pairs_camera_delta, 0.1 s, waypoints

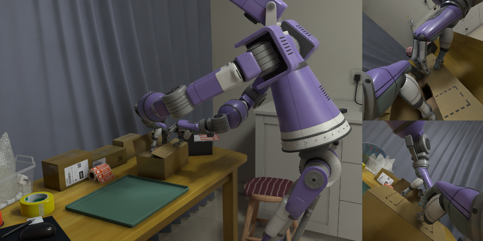R -36 89 1979, -59 72 36, -76 -65 6, 15, tips 15 32 124, 24 62 126, 7 62 125, -10 40 66. L -96 111 1987, -5 95 30, -43 25 -87, 96, tips 15 12 123, 24 -105 124, 6 -107 125, -10 -40 66. Base. Camera 682, -3 -97 -24

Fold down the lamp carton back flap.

R: position x=-4 y=+7 z=+5 rotation rx=+0.0 ry=-0.3 rz=-0.1 grip=+1 thumb thumb_x=+0 thumb_y=+0 thumb_z=+0 index index_x=+0 index_y=+0 index_z=+0 middle middle_x=+0 middle_y=-1 middle_z=+1 ring ring_x=+0 ring_y=+0 ring_z=+0 | L: position x=+0 y=+4 z=+0 rotation rx=-0.1 ry=+0.0 rz=-0.1 thumb thumb_x=+1 thumb_y=-1 thumb_z=+1 index index_x=+0 index_y=-1 index_z=+0 middle middle_x=+1 middle_y=+0 middle_z=+1 ring ring_x=+0 ring_y=+0 ring_z=+0 | base forward=+0 left=+0 turn_left=+0.0
